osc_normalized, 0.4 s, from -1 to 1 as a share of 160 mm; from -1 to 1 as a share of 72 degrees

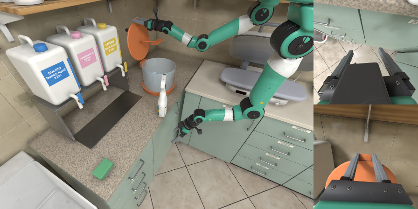R 707 -285 1359, 96 -26 7, -26 -96 0, 40. L 329 199 828, 48 0 -88, 0 -100 0, 80. Base. Camera 311 777 1618, 17 -72 -68, -97 -23 1

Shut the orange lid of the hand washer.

[-0.213, 0.061, 0.020, 0.005, 0.019, -0.001, 0.13, 0.000, 0.000, 0.000, 0.000, 0.000, 0.000, -1.00, 0.000, 0.000, 0.000]
